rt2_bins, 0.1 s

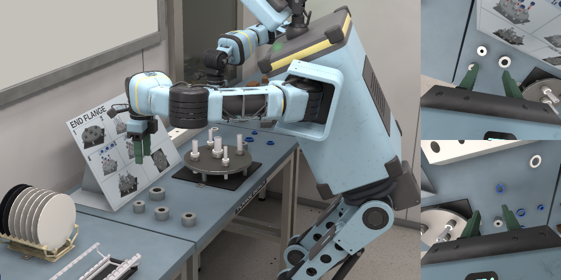R 431 -257 122, -1 1 -100, -17 -99 -1, 48. L 518 258 167, 0 0 -100, -1 -100 0, 53. Base. Camera -121 1867 908, 24 -90 -37, -97 -26 -1

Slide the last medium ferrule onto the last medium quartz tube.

0 133 111 120 128 128 128 145 128 128 128 128 128 128 132 128 128 128
